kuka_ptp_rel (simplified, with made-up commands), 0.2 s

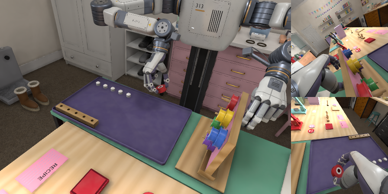R joints 82 41 -91 127 51 -85 137, 480 -72 108, 7 48 -87, 77 -58 -26, 35, tips 15 21 124, 23 71 126, 6 71 125, -10 42 56, -22 42 51. L joints 110 63 -120 119 40 -43 81, 587 237 162, 28 -16 -95, -96 4 -29, 46, tips 15 -16 124, 24 -77 125, 7 -77 125, -10 -40 66, -21 -39 59. Torso joints 645. Base. Camera 1086 122 535, -73 -31 -60, -43 90 6

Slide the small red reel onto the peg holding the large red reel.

R: PTP_REL {A1 -2.54, A2 0.90, A3 2.44, A4 0.54, A5 -2.44, A6 5.85, A7 2.52}
R: GRIP(20.5)
L: GRIP(46.1)
